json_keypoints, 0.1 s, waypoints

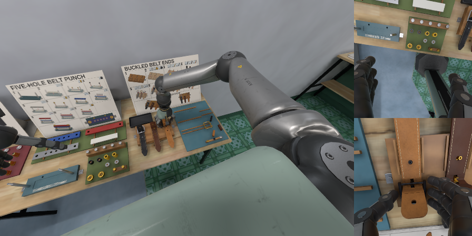R 558 -119 50, 1 4 -100, 7 100 4, 52, tips 0 -36 145, 23 34 147, 0 34 147, -23 34 146. L 400 340 346, 0 0 -100, 0 -100 0, 126, tips 0 76 145, 23 -74 147, 0 -74 147, -23 -74 147. Base. Head -22 54. Camera 123 -25 708, 54 -22 -81, -37 -93 0
{"right": {"points": [556.7, -123.7, 169.5, 555.6, -154.7, 48.1, 561.0, -82.9, 51.1], "thumb": [0.0, -35.8, 144.8], "index": [23.0, 33.9, 146.6], "middle": [0.0, 34.0, 146.6], "ring": [-23.0, 34.0, 146.5]}, "left": {"points": [400.3, 339.8, 466.2, 399.9, 266.7, 346.2, 399.9, 412.8, 346.1], "thumb": [0.0, 75.7, 144.9], "index": [23.0, -74.0, 146.6], "middle": [0.0, -74.0, 146.6], "ring": [-23.0, -74.0, 146.6]}, "base": [0.0, 0.0, 0.000], "head": [-0.384, 0.943]}

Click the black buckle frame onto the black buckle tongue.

{"right": {"points": [554.8, -124.8, 177.8, 554.9, -155.8, 56.3, 560.3, -83.4, 59.6], "thumb": [0.0, -36.1, 144.9], "index": [23.0, 33.7, 146.7], "middle": [0.0, 33.9, 146.6], "ring": [-23.0, 33.4, 146.6]}, "left": {"points": [400.2, 339.3, 466.3, 399.9, 266.3, 346.3, 399.9, 412.4, 346.4]}, "base": [0.5, 0.0, 0.000], "head": [-0.381, 0.944]}
